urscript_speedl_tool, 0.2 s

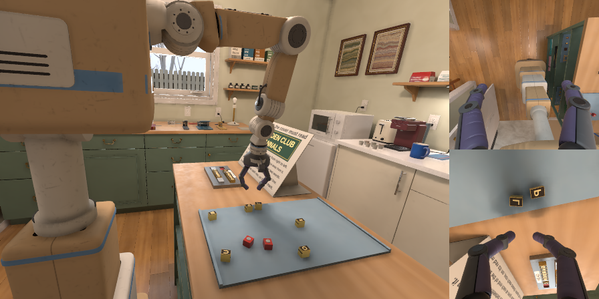R 126 344 716, 0 99 16, -100 0 -1, 30, tips 0 -24 146, 0 23 146. L -571 15 807, 0 100 0, 96 0 28, 126, tips 0 75 146, 0 -74 147. Base. Camera 416, 2 27 96, 100 -6 0

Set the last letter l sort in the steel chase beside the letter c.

speedl(in_tool([0.156, -0.062, -0.011, 0.02, 0.00, 0.04]), a=5) # right
rq_move(195) # right
set_thumb([0.000, 0.000, 0.000]) # right
set_index([0.000, 0.000, 0.000]) # right
speedl(in_tool([0.000, 0.000, 0.000, 0.00, 0.00, 0.00]), a=5) # left
rq_move(0) # left
set_thumb([0.000, 0.000, 0.000]) # left
set_index([0.000, 0.000, 0.000]) # left
set_base([0.000, 0.000, 0.00])
